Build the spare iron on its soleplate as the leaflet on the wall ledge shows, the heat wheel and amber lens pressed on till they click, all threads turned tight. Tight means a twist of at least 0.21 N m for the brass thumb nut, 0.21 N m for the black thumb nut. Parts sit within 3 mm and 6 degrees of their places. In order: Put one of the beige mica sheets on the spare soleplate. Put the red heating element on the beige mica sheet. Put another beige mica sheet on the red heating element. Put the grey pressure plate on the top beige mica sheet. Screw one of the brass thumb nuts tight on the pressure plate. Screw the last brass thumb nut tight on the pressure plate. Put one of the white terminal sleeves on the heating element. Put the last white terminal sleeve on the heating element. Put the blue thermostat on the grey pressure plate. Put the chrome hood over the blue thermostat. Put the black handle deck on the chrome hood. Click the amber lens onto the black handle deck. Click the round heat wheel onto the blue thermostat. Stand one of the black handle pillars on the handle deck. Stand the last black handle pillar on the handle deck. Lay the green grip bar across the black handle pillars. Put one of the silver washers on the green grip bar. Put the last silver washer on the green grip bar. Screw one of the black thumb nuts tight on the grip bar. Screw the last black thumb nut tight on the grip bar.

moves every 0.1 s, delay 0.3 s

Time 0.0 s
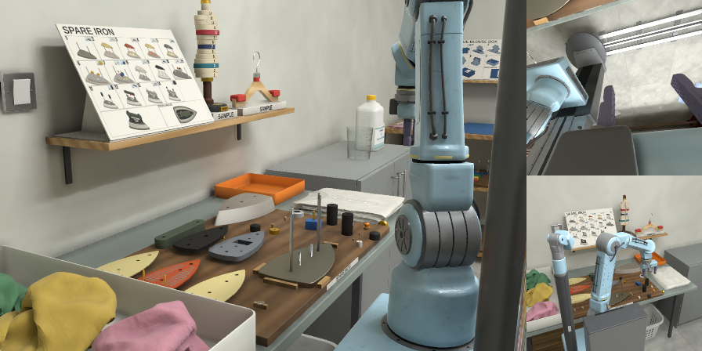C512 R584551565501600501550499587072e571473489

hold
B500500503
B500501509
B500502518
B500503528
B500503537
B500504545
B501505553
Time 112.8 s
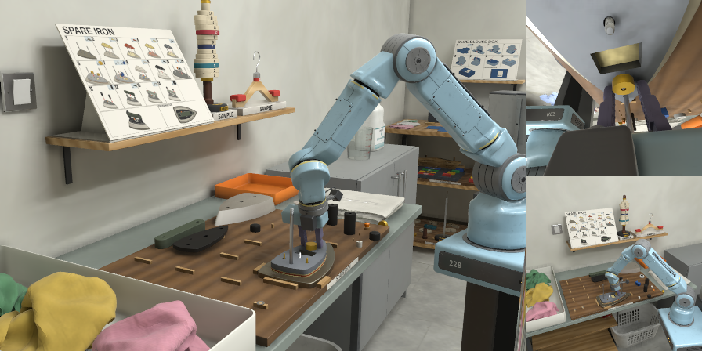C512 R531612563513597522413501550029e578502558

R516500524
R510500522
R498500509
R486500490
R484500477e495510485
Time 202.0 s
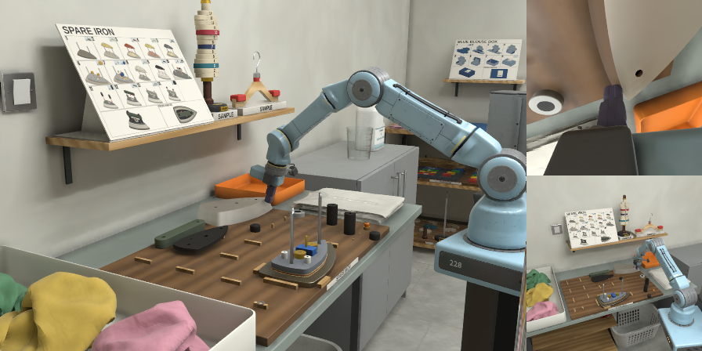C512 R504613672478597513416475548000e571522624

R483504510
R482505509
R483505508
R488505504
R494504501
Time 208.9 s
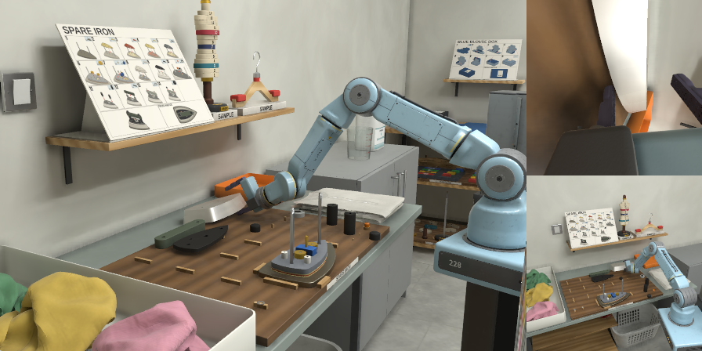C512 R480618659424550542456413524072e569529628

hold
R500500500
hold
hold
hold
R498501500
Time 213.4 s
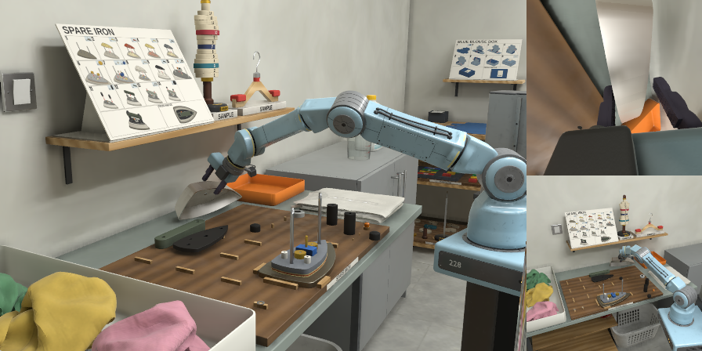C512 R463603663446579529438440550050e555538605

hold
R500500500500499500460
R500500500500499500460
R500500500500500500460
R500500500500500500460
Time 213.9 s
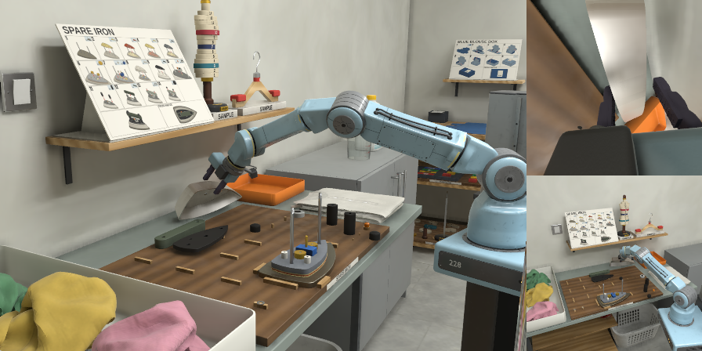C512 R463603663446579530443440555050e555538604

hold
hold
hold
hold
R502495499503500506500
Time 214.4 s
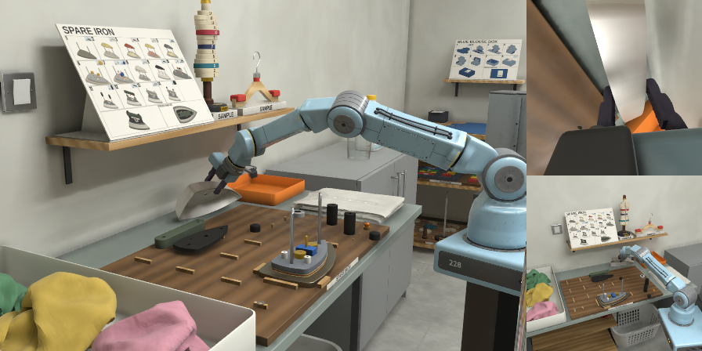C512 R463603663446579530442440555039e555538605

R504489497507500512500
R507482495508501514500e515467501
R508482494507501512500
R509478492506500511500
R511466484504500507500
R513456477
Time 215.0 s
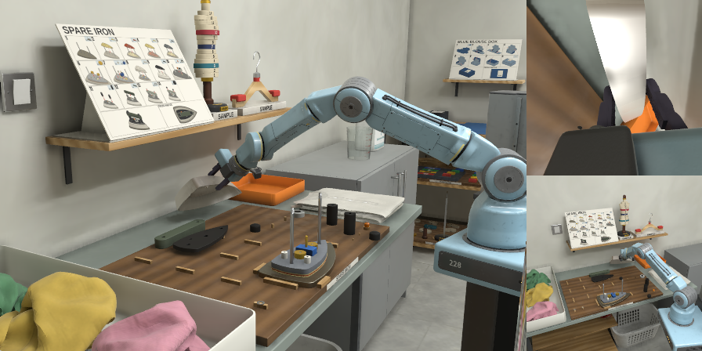C512 R465598661434566536453427550039e559529605

R513453472
R515453473501500501500
R515456470
R515459465502499502500
R514463460503499503500
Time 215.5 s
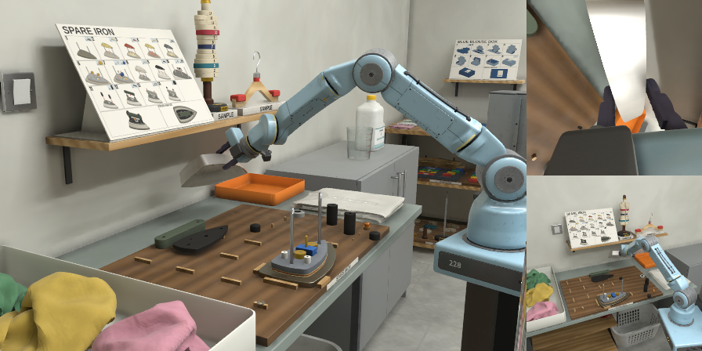C512 R472578650429559539460421546039e570510599

R515468458504500503500
R513473454505500503500
R513476451505499504500
R514478450506499505500e523489457
R514481449506500506500
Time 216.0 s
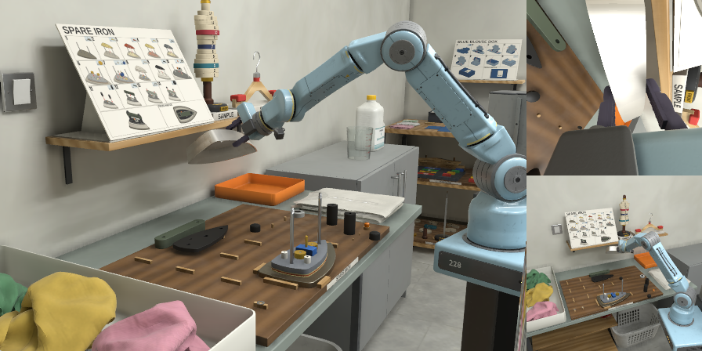C512 R480559630427554541462417542039e581496578

R516485450506499506500
R519487449507499507500
R523488453508499508500
R526492452509498508500
R532495456510498509500e530493482
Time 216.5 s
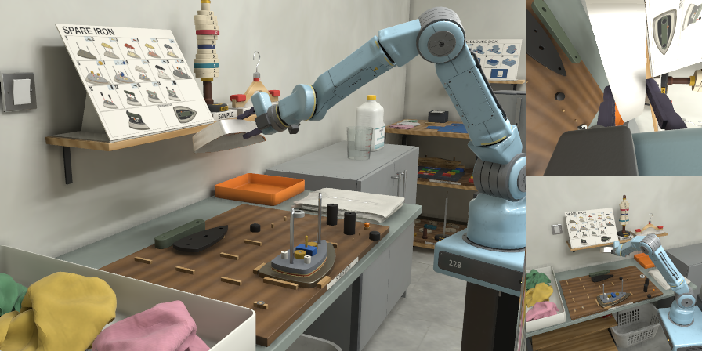C512 R489550602422543545470410533039e594490554

R536499460511498511500
R538505464510498511500
R538510466510497510500
R538516466509497510500
R533522466507498509500
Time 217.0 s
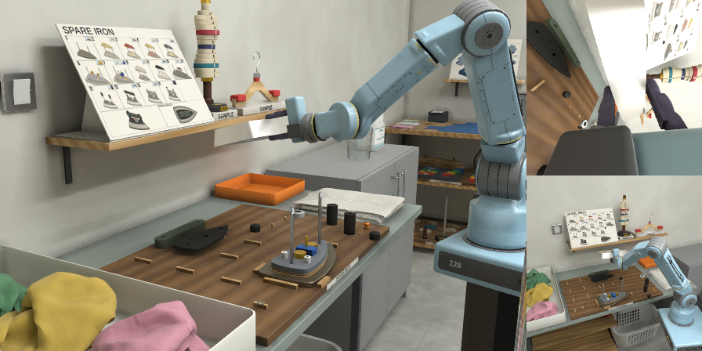C512 R505548579415521548485402516039e610487542

R528530466506498507500e505527456
R524535466505499505500e503533454
R520538468503499504500
R518539469503499503500
R515535474
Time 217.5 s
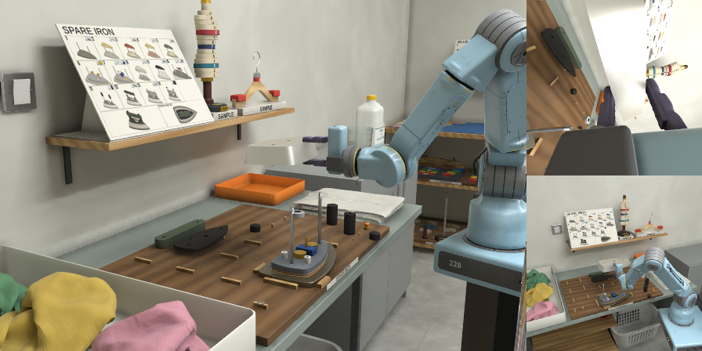C512 R524560560411502546499400502039e617494524

R511526480502500502500
R506514489
hold
hold
hold
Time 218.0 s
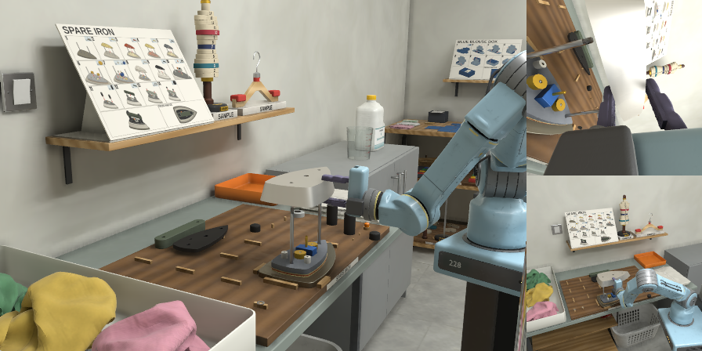C512 R532577547411497546503400499039e620513503

hold
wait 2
R500512501
R501524501501500502500
R501525501
R501519501
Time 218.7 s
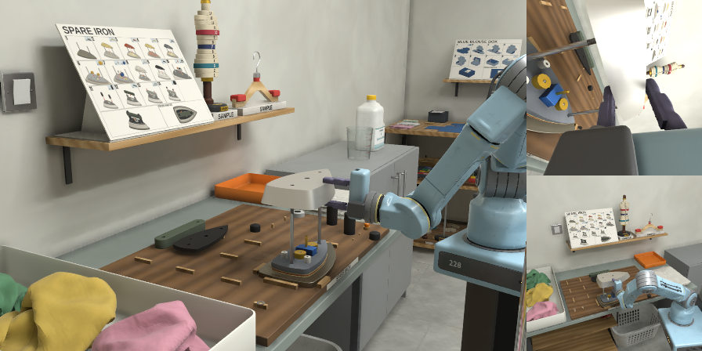C512 R532579546411497546503400498039e621515501

R500510501
hold
hold
hold
hold
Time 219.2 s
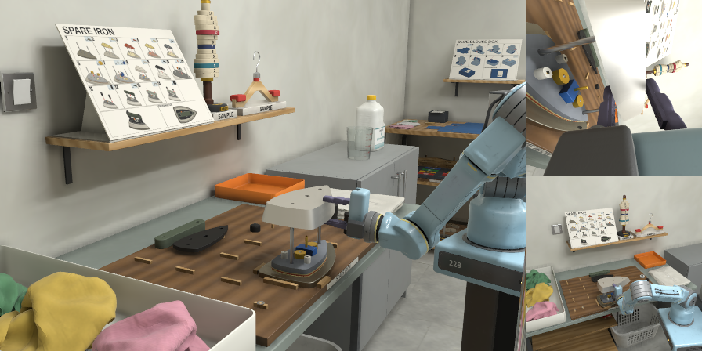C512 R532590546411495545504400498039e618527495

R500502500
R500504500
R500505500e495503500
R500505500e495502500
R500505500e499505497
R500505500e500506496
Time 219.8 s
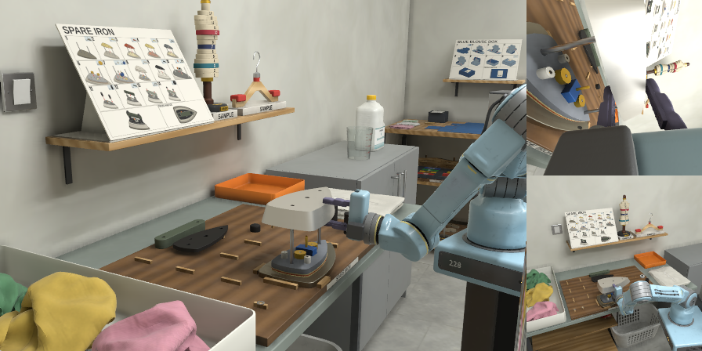C512 R532591546411495546504400498039e617528494

R500505501e500507496
R500505501
R500505499
R500504500
hold
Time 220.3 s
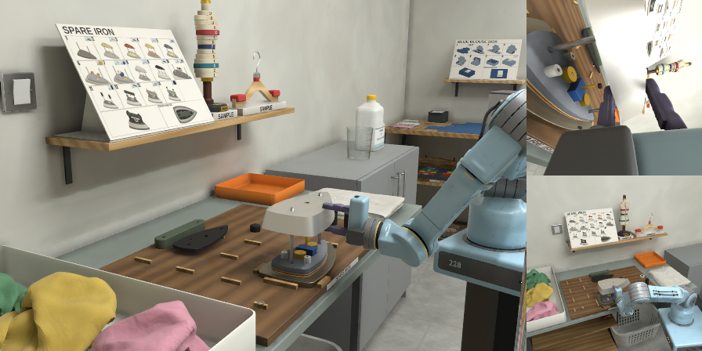C512 R532594546411495546504400498039e616530494

hold
R500500500
hold
R500501500
R501509500499500498500
R502519499498500496500
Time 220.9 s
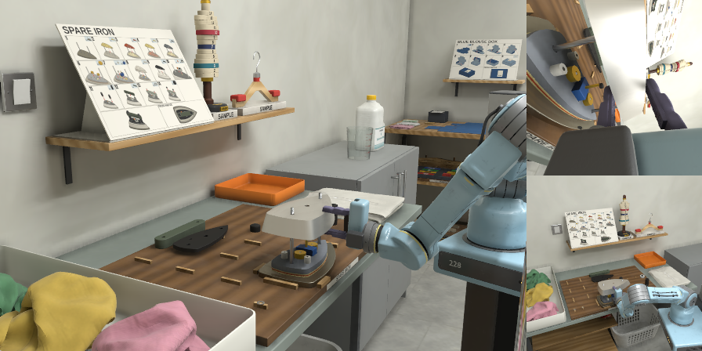C512 R532596546411495546504400498039e615532493

R502524499498501496500
R501525500498501496500
R501523500497500496500
R501519500498500496500
R501511500499500498500
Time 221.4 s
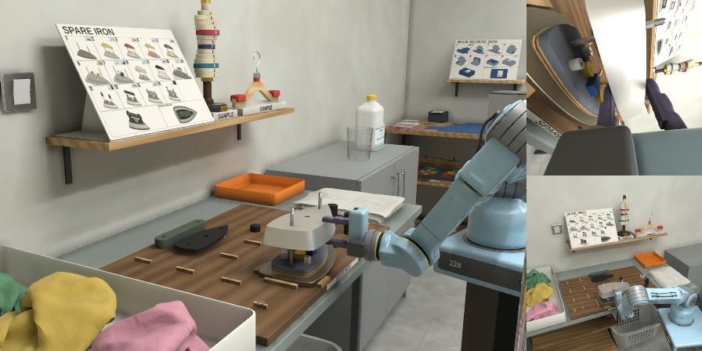C512 R533603546411501546499400501039e614536492

hold
hold
hold
hold
hold
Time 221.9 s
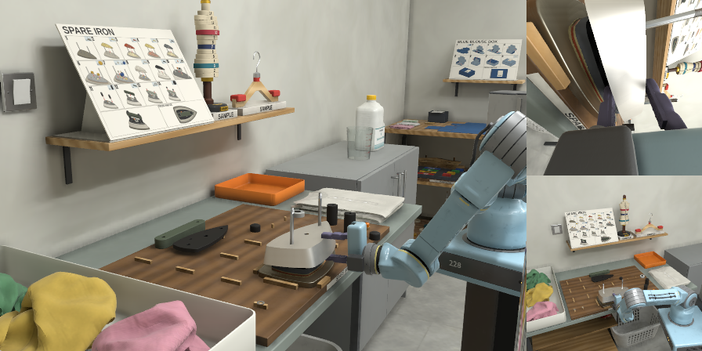C512 R533611546411508546494400504039e611540491

R500498501
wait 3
R500500501
R500503501
R500505501
R500505501
R500505501
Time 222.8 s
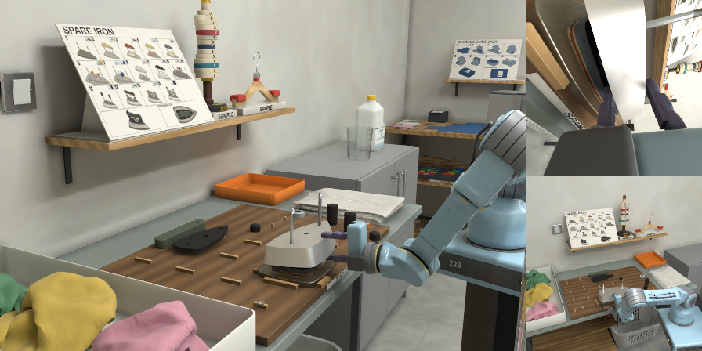C512 R533611546411508546494400504039e611539492

R500506501
R500506501
R500505501
hold
hold
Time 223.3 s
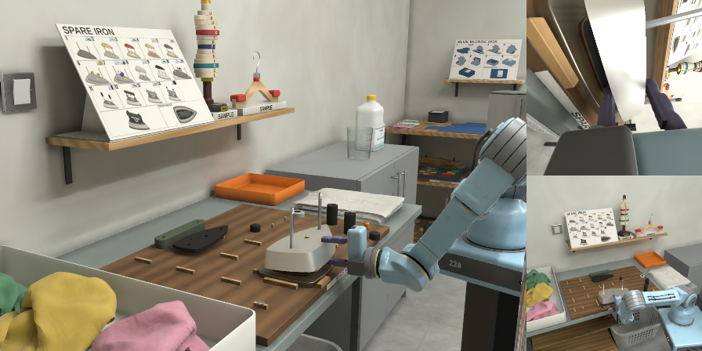C512 R533614546411507546494400504039e611543490

hold
R500500501500500500511
hold
hold
hold
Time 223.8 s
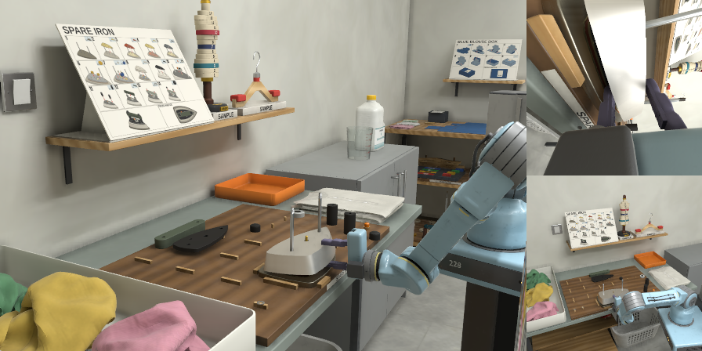C512 R533615546411507546494400504039e611544490

R501500499e497497502
R503500498e501496500
R504500498
R506500497
R506500497
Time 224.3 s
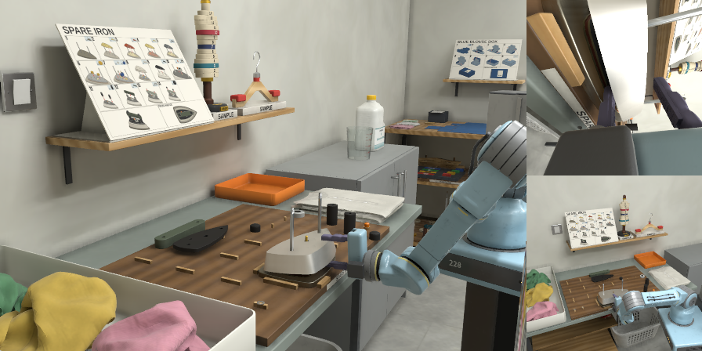C512 R533615546411507546494400504050e610544490

R507500496
R507500496
R507499497
R506499497
R506500497
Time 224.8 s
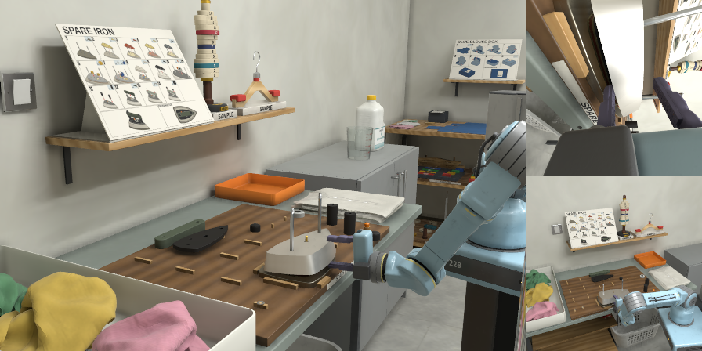C512 R537615544411507546494400504050e613544489

R505500497
R503500499
hold
hold
hold
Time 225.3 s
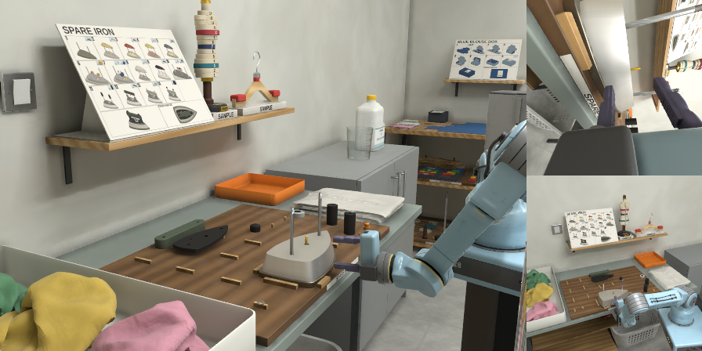C512 R540615542411507546494400504050e617543488

hold
R500482500
R500463500
R500452500e508447520
R500449499
R500447500
R501447500500500500500
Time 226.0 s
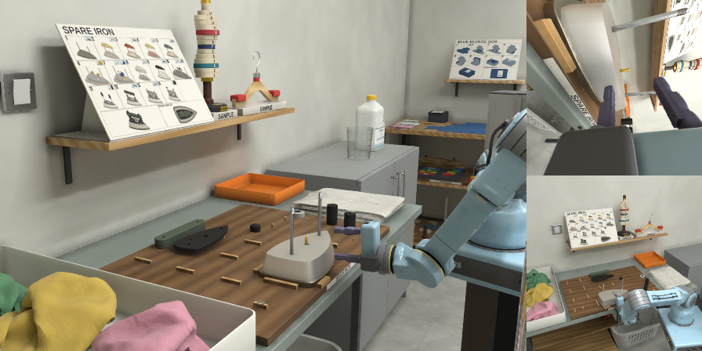C512 R540607543411507546494400504050e618535491

R500447500
R499447500499500498500
R495455502496500493500e518452547
R491462505493500487500e515455552
R488477506491500481500e505462554
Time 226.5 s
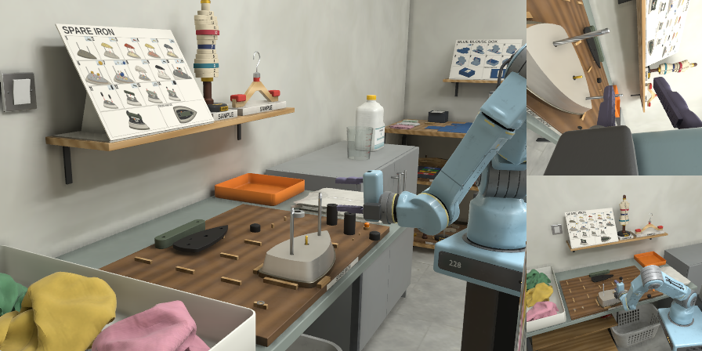C512 R540578542411508546493400504050e627505507

R486489507489500477500e493468557
R486495507489500478500e487476554
R489495506490500480500e487483546
R490495505490499481500e488488539
R490495505491499482500e488492532
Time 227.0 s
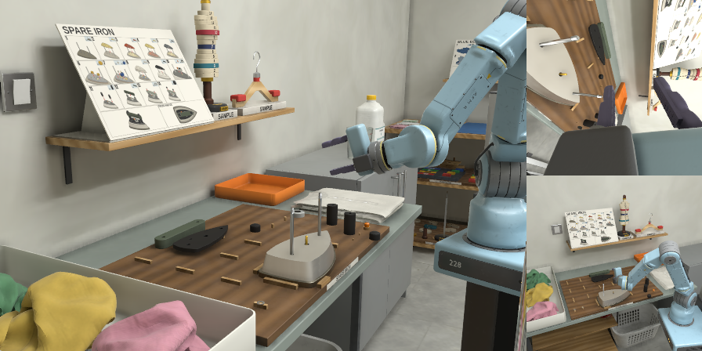C512 R535561545418538543467407518050e631482536

R490495504491499482500e487496527
R493497503493499486500e488498520
R496499502496500492500e491499513
R498499501498500495500e493499510
R498499501498500496500
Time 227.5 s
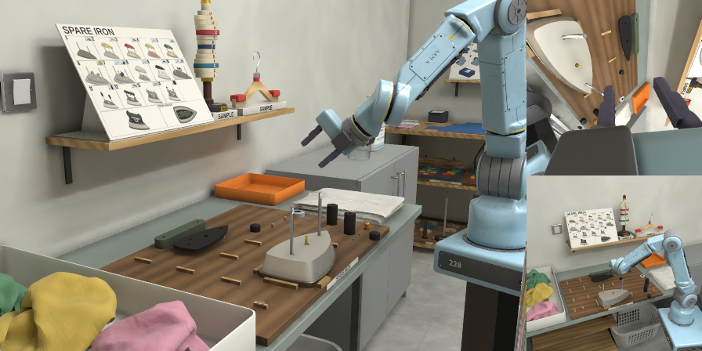C512 R529558549437571532438429533050e624477556

R498500501498500496500e492500512
R498501500498500495500e489501517
R498500502498500495500
R499498501498500496500
R498498500498500496500e489500521
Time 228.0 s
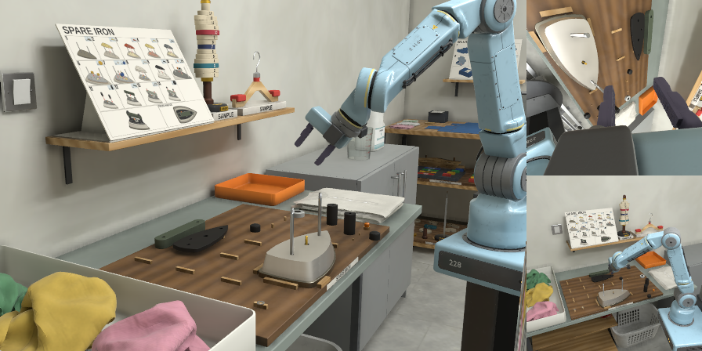C512 R527557549445579528430438536050e620476562

R498500501498500496500e486502522
R497500501498500496500e487503522
R498498501497499496500e488503522
R497497502496500494500e485505525
R496496503496500493500e481508530
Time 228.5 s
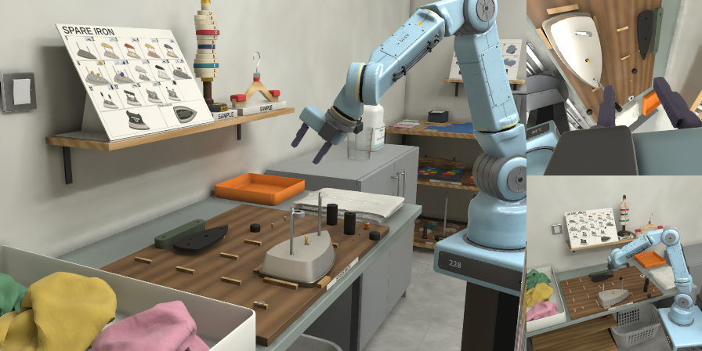C512 R526557550452584526426446539050e614477572

R495497502495500491500e478511531
R496496502495500491500e479511528
R496496502495500490500e479513525
R495495503494500489500e477516524
R493495503493499487500e474519524
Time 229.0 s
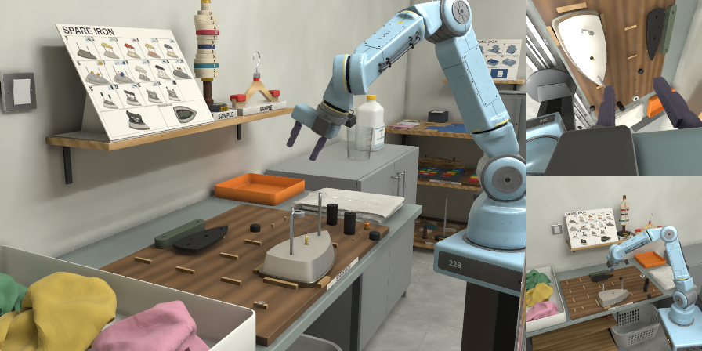C512 R525556551460589521421455541050e605480587

R493494503493499485500e467527528
R494495502494500487500e463534531
R495497502495500490500e467535528
R497497502496500493500e471533523
R499498499498499493500e467542522
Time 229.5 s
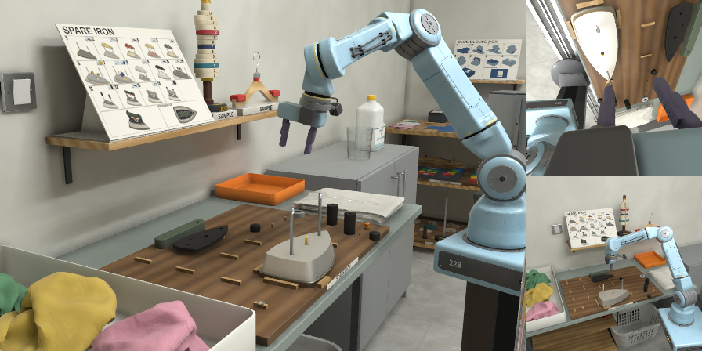C512 R522552553484598508413482545050e591490601

R497498501498499494500e462553520
R495498503498500497500e471545515
R497499503e487521506
hold
R501501499500500499500
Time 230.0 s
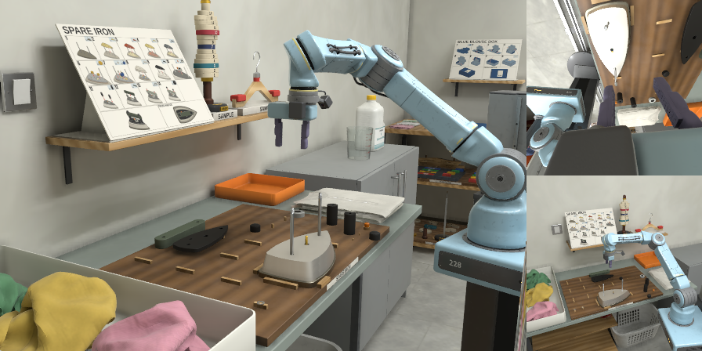C512 R520551554497600502411497545050e573513614

hold
hold
hold
R500499499500500501500
R500498498500501501500
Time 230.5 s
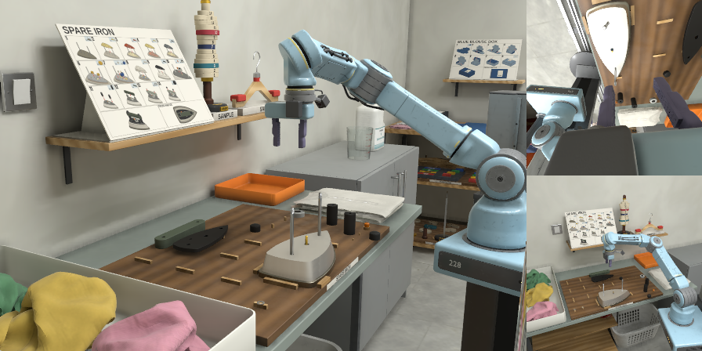C512 R519551555500600500411500546050e570518616

R500497498500503502500
R499497497499504503500
R500495496499504503500
R500494495499505504500e501499500
R500492493498506505500e501499501
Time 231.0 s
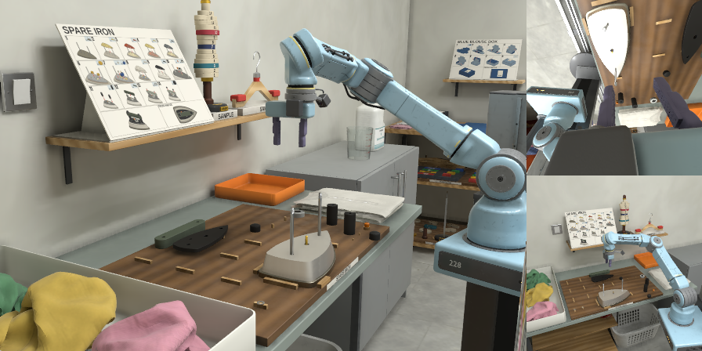C512 R519550554498600500412498548050e570517616

R499491493497507505500e502497500
R499490492497508506500e503496500
R500489491497508507500e503496500
R500487490496509508500e504495500
R500485489495510508500e504494500
